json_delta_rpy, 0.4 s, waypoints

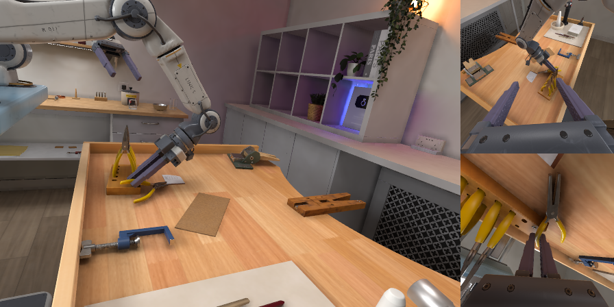R 607 -209 40, -75 -8 -66, 38 -87 -32, 9. L 597 22 287, 39 -67 -63, -84 -53 5, 80. Camera 526 -868 321, 44 85 -27, 90 -42 14

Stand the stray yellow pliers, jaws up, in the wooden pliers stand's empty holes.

{"right": {"position": {"x": 0.2, "y": 0.0, "z": 35.0}, "grip": 0.00}, "left": {"position": {"x": -0.1, "y": 0.1, "z": 0.2}}}
